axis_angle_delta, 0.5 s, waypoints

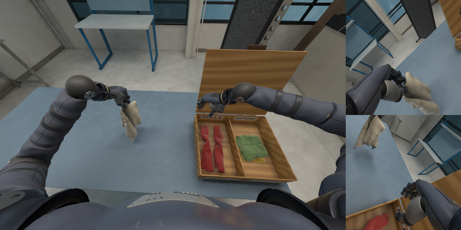R 498 -171 232, 0 0 -100, 75 66 0, 47, tips 15 16 124, 21 77 125, 4 78 125, -12 78 122, -27 80 110. L 484 229 293, 0 0 -100, -97 22 0, 0, tips 16 -45 122, 21 -58 125, 4 -54 124, -12 -51 122, -28 -54 109. Base. Head 0 54. Camera 123 1 716, 58 0 -81, 0 -100 0

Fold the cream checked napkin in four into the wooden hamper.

right position: -0.1 -0.3 0.0; rotation: 0.79 -0.60 -0.12 0.1; gripper: 4.7; thumb: 0.0 0.0 0.0; index: 0.0 0.0 0.0; middle: 0.0 0.0 0.0; ring: 0.0 0.0 0.0; little: 0.0 0.0 0.0
left position: 0.1 -0.2 0.1; rotation: 0.99 -0.15 -0.04 0.1; gripper: 0.0; thumb: 0.2 -0.8 -0.3; index: -0.1 0.9 -0.3; middle: 0.1 0.2 -0.1; ring: 0.0 0.0 0.0
base: 0.0 0.0 3.6
head: -0.1 0.0
